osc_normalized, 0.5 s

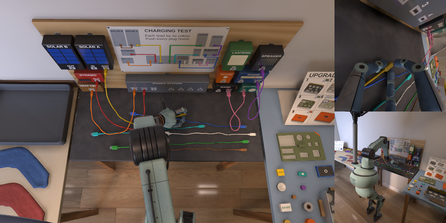R 580 -8 779, 48 -65 -59, -53 -75 39, 19, tips 0 -17 146, 16 9 146, -14 10 146. Base. Camera 172 38 1877, 35 3 -94, 9 -100 1

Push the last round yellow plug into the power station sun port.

[-0.003, -0.003, -0.015, 0.000, 0.000, 0.000, 1.00, 0.000, 0.041, -0.012, -0.038, -0.018, -0.015, 0.041, -0.021, -0.018, 0.000, 0.000, 0.000]
